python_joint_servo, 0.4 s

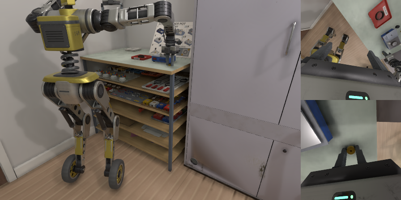R joints 58 105 -79 105 -87 68 -151, 270 -534 865, -1 0 -100, -49 -87 0, 28. L joints 125 -13 -83 68 -58 101 -83, 320 -142 1166, 0 0 -100, 20 -98 0, 110. Torso joints 393. Base. Camera -974 -631 1156, 90 17 -41, 18 -98 -3
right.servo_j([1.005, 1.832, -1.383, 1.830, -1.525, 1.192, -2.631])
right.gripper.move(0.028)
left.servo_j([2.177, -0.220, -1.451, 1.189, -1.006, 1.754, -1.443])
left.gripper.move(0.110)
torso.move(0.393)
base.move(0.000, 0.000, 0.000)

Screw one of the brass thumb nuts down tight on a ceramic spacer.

right.servo_j([1.016, 1.849, -1.351, 1.842, -1.512, 1.233, -2.634])
right.gripper.move(0.000)
left.servo_j([2.177, -0.218, -1.450, 1.192, -1.005, 1.754, -1.442])
